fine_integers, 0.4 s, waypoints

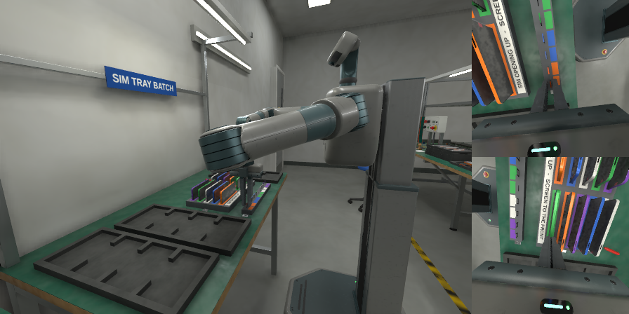R 533 -83 900, 0 0 -100, 100 1 0, 2. L 420 219 841, 0 0 -100, -100 0 0, 13. Base. Camera 152 997 1193, 37 -91 -19, -93 -37 -2
53337,-8317,89964,-22131,-22278,21,155,41999,21912,84119,-22246,22167,-21,1316,0,0,0

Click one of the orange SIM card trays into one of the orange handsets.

53308,-8272,89972,-22133,-22277,22,1551,42006,21906,84126,-22239,22163,-13,0,-3,14,2
